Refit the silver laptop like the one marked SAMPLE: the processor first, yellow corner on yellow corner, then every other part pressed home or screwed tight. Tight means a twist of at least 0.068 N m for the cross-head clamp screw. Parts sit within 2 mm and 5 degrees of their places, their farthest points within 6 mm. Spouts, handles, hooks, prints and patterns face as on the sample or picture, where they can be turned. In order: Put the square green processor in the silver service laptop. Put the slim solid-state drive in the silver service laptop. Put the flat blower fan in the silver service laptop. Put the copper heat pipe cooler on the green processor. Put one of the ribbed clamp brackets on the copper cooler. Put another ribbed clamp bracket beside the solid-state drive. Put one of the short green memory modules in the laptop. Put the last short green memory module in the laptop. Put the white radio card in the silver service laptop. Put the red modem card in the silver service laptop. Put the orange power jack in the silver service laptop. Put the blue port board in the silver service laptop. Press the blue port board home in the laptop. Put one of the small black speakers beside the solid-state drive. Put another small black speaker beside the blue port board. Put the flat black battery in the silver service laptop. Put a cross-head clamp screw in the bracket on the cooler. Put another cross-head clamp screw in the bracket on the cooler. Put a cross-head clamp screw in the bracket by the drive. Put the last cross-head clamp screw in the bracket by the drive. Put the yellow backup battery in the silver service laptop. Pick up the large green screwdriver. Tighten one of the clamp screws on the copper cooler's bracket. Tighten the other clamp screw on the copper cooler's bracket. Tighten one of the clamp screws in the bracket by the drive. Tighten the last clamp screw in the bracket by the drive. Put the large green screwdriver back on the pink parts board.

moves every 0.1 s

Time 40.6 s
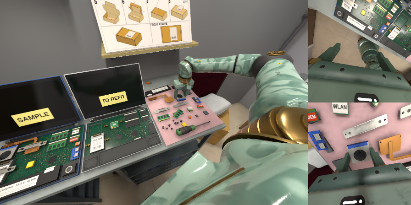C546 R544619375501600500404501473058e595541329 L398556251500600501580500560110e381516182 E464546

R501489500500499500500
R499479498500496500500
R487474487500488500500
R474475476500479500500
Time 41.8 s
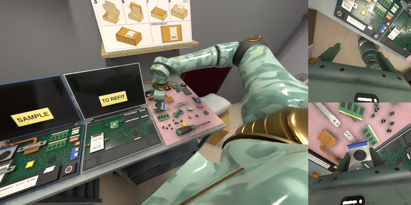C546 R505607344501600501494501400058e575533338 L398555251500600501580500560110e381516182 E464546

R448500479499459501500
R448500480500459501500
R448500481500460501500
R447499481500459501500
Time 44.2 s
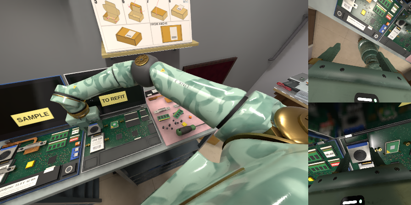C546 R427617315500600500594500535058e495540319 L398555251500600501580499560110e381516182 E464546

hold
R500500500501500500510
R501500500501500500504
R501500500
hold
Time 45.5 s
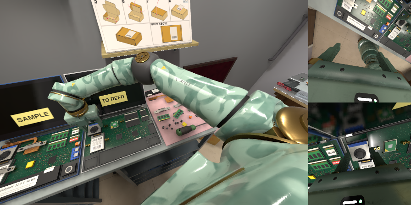C546 R427615315500600501594500535045e496538319 L398555251500600501580499560110e381516182 E464546

R501500500500500500460
R501500499500500500486
hold
R500499500
hold
R500500499
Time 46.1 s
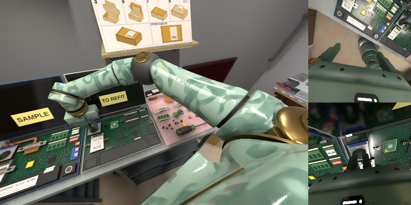C546 R427615315500600501594499535015e496538319 L398555251500600501580499560110e381516182 E464546

R500502499
R501503500
R501503500
R500505500
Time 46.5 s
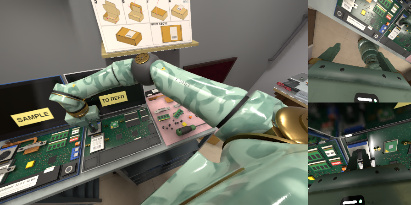C546 R427616315500600501594500535015e496539319 L398555251500600501580499560110e381516182 E464546

R500507499
R500510500
R500513500
hold
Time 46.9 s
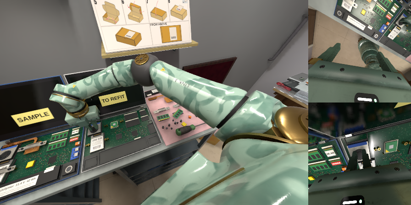C546 R426617315500600501594500534015e495540319 L398555251500600501580500560110e380516182 E464546

R500513500
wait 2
R500502500
R503491501500501499536
R517480505500506500500
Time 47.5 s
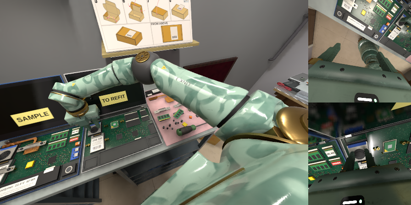C546 R428614315501600501594499533045e497538319 L398555251500600501580499560110e381515181 E464546

R534474510500512501500
R549482517500519500500
R557494521499525500500
R560500522499528500500
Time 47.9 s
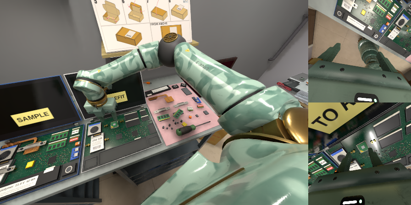C546 R449608323500600500600500502051e514531332 L398555251500600501580499560110e381516182 E464546

R562500521500529499500
R562499521500529499500
R562499522500529499500
R561500522500529499500
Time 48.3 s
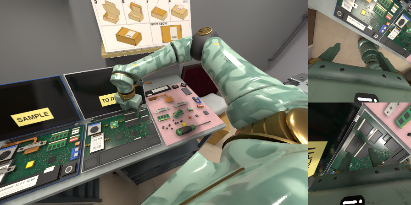C546 R476608332500600501592500460051e540529340 L398555251500600501580499560110e381516182 E464546

R560500522499529499500
R560500524499529499500
R558500529500529499500
R553500536500529499500
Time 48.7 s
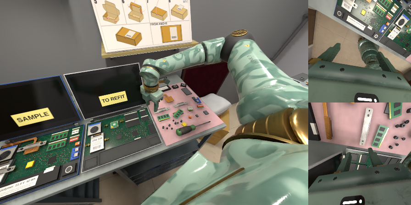C546 R500608344500600500566499425051e566530340 L398555251500600501580499560110e381516182 E464546

R548500543500528499500
R543501546500524499500
R538503544501520500500
R528508532501512500500
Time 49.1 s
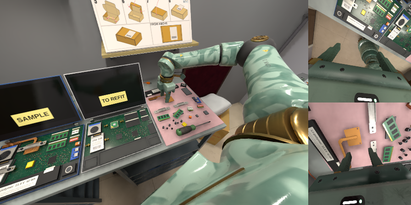C546 R518609363500600500538500408051e581533336 L398555251500600501580499560110e381516182 E464546

R517512518500505499500
R508509509
R503503503
R501500500501500500500
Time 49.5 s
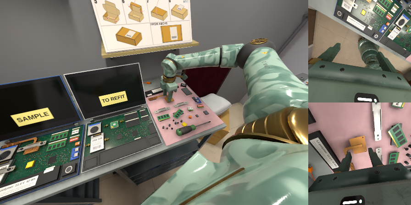C546 R521613366501600499536499407051e582535336 L398555251500600501580499560110e381516182 E464546

hold
hold
R500504500
R500508500
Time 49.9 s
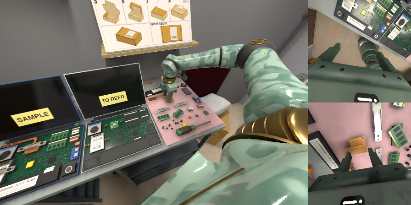C546 R521614366501600500536499407051e582535336 L398555251500600501580500560110e381516182 E464546

R500509499
R500508499e498500501
R500505500e500500500
R500501500e500500500
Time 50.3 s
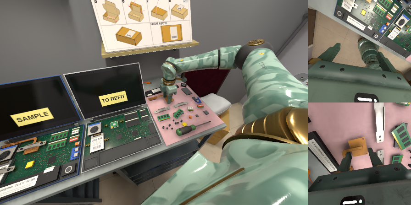C546 R521617366501600500536500407051e581536336 L398555251500600501580500560110e381515182 E464546

Re500500500
hold
R500499500500500501481
hold
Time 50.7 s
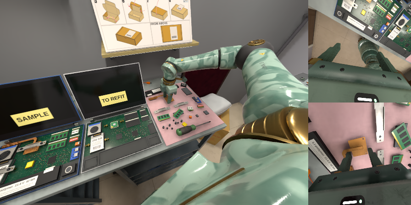C546 R521616366500600500536500407044e581536336 L398555251500600501580500560110e381515182 E464546

R501500499
hold
R500498499
R500489500
R501480497
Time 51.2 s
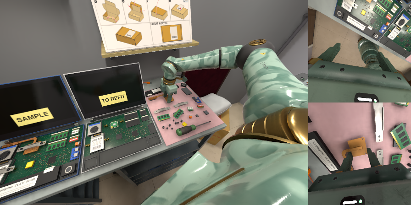C546 R521615366500600500536500407044e582535335 L398555251500600501580500560110e381515181 E464546

R505477480
R509480460
R511488447500500499500
R508496442
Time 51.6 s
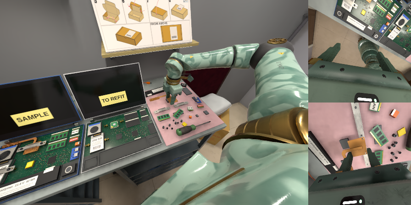C546 R524607351500600501536500407044e591534331 L398555251500600501580499560110e381515182 E464546

R489500447e498497501
R467500458499501500500e470490516
R450500472
R441500483
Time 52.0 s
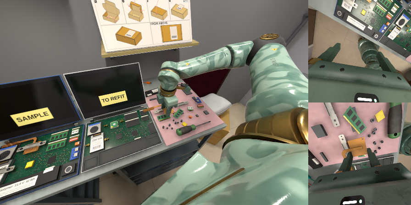C546 R513606333501600500535500406044e581531335 L398555250500600501580500560110e381515182 E464546

R437500487
R436500487
R436500487500501501500
R436500488
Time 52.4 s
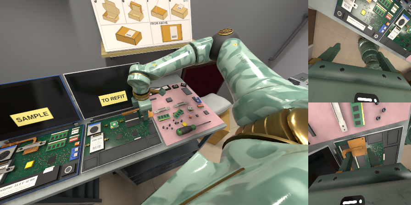C546 R485606328502600500535500406044e552530341 L398554251500600501580500560110e381515182 E464546

R436500488
R437499488
R438500488
R443501489
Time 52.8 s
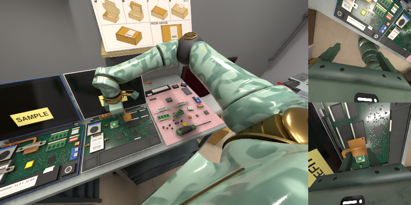C546 R458607323502600500534499406044e526532337 L398555251500600501580500560110e381515182 E464546

R457506491
R473508494
R487506497
hold
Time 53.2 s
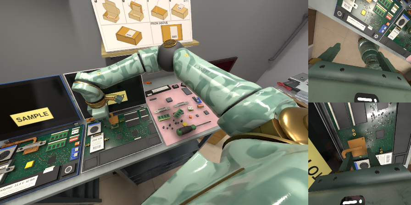C546 R445609320501600500534500406044e514535332 L398555251500600501580500560110e381515181 E464546

hold
hold
R500505499
R500511499500501500500
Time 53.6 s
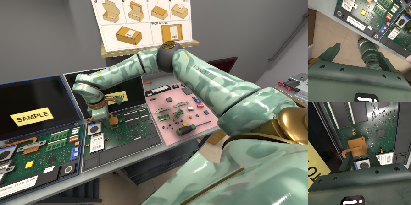C546 R445611320501600500534500406044e513536332 L398555251500600501580499560110e381515182 E464546

R500512499500501501500
R500511500
R501509500
R501506499
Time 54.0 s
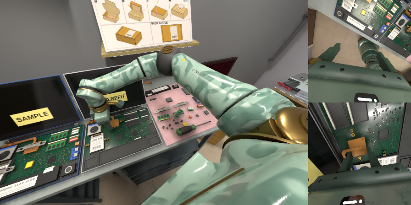C546 R445616320500600500534500406044e513539332 L398555251500600501580499560110e381515181 E464546

R500503500
R500500500
hold
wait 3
R501500500
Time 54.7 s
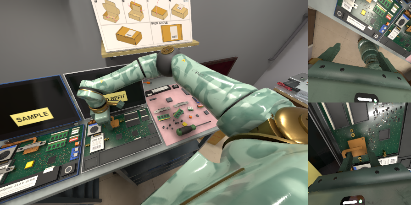C546 R445616320500600500534500406044e513539332 L398555251500600501580499560110e381515181 E464546

R501501500
R500502500
hold
R500500500
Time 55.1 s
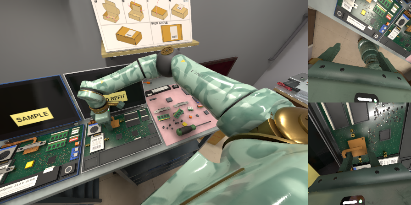C546 R445617320500600500534500406044e513540332 L398555251500600501580499560110e381515182 E464546

R500500500500501500510
R500500500500501500504
hold
hold
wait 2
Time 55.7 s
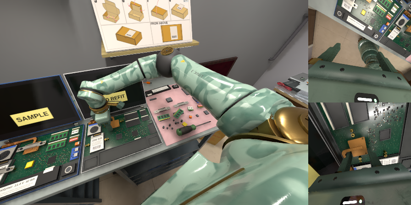C546 R445617320500600500533500406048e513540332 L398555251500600501580499560110e381515182 E464546

R501490499
R504480501500500500479
R518477507
R535481512500499500500
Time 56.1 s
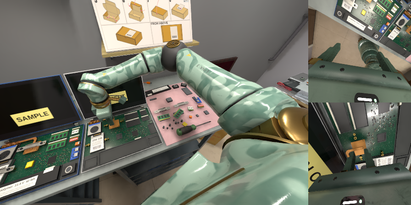C546 R450609322500600500533500406027e517536334 L398555251500600501580499560110e381515182 E464546

R548488518
R554496520
R557500521
R556500521
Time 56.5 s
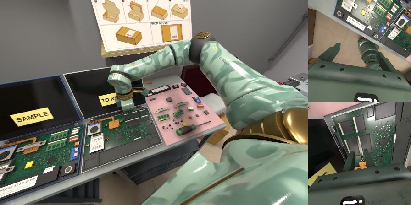C546 R473608331499600500534501406027e539532341 L398555251500600501580499560110e381515181 E464546

R557500521500499499500
R558500521
R558500522
R557500522
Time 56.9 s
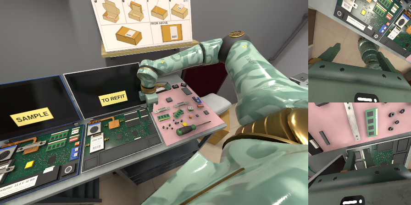C546 R498608341499600500535501406027e564531340 L398555251500600501580499560110e381515181 E464546

R558500521
R558500522500499499500e552501481
R558500522
R557501521
